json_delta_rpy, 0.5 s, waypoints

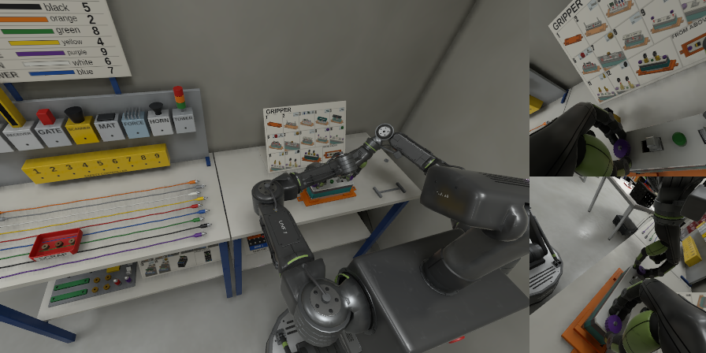R 520 -217 96, 0 -1 -100, -16 99 -1, 22, tips 15 28 125, 24 64 125, 6 65 125, -10 40 66, -22 39 59. L 523 -44 95, -1 -1 -100, -94 -33 1, 23, tips 15 -25 124, 24 -64 125, 6 -63 126, -10 -40 66, -22 -39 59. Base. Camera -38 390 815, 65 -24 -72, -28 -96 7

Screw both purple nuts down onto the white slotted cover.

{"right": {"position": {"x": 0.6, "y": -0.4, "z": -1.6}, "rotation": {"roll": -0.3, "pitch": -0.5, "yaw": -16.8}, "grip": 0.04, "thumb": {"thumb_x": 2.9, "thumb_y": 27.1, "thumb_z": -9.8}, "index": {"index_x": -2.4, "index_y": -12.5, "index_z": -3.9}, "middle": {"middle_x": 0.0, "middle_y": -11.7, "middle_z": -5.0}, "ring": {"ring_x": 0.0, "ring_y": 0.0, "ring_z": -2.8}, "little": {"little_x": 1.0, "little_y": 1.0, "little_z": -2.8}}, "left": {"position": {"x": 0.1, "y": -0.5, "z": -1.0}, "rotation": {"roll": -0.4, "pitch": 0.4, "yaw": -16.3}, "grip": 0.05, "thumb": {"thumb_x": 1.0, "thumb_y": -16.2, "thumb_z": -3.9}, "index": {"index_x": -1.6, "index_y": 9.7, "index_z": -2.4}, "middle": {"middle_x": 0.0, "middle_y": 10.6, "middle_z": -3.5}, "ring": {"ring_x": 0.0, "ring_y": 0.0, "ring_z": -2.8}, "little": {"little_x": 1.0, "little_y": 0.0, "little_z": -2.0}}}
